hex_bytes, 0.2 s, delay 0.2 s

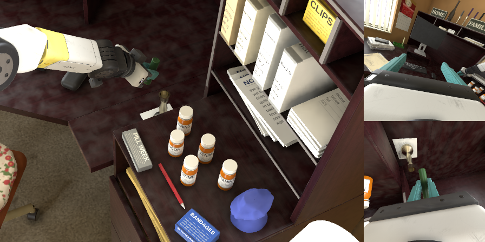R 11 1208 1038, 45 73 52, -67 -11 74, 21. L -726 1018 813, 41 8 91, 90 -22 -38, 110. Camera 2148, 7 81 59, 100 -8 0

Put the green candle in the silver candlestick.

81777C8AB7F87FB7DBFFF800800800800800800000
